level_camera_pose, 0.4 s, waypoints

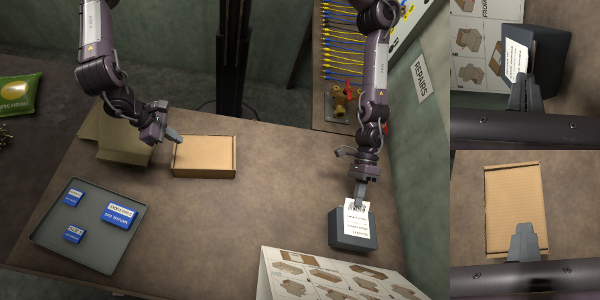R -123 658 399, 58 82 -1, -2 0 -100, 0. L 441 765 243, -16 50 -85, 9 86 49, 0. Base. Camera 857, 3 87 48, 100 -3 0
R469665350558582499498500400000 L610691311484550415509586549000 B500500500

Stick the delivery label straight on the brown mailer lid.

R469664350 L610691311483550415509587549000
